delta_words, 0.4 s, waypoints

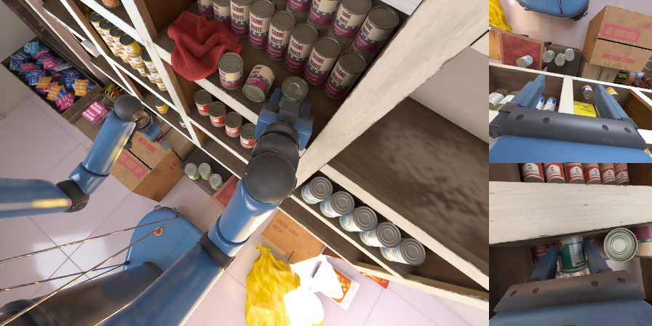R 104 421 271, 28 42 86, -95 0 31, 53. L -324 803 345, 0 100 0, -79 0 62, 94. Camera 1698, 1 95 30, 100 -1 0

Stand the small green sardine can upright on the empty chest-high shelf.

R left 38 up 30 near 89 cw 8 close 10 L right 58 up 54 near 26 tipaway 18 ccw 3 tipright 11 close 7
